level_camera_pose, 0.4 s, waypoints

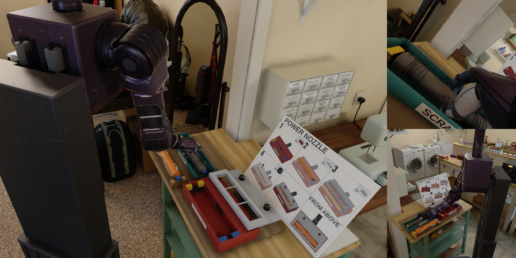R 25 818 1024, 25 96 11, 87 -27 41, 27, tips 12 20 105, 20 60 106, 5 60 105, -9 36 47, -18 35 43. Base. Camera 854, 2 56 83, 100 -4 0
R506705506525596511587473541027t500500500i500500500m500500500r500500500l500500500 B500500500

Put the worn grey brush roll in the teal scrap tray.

R506705506525596511587473541028t500498500i500502500m500502500r500499500
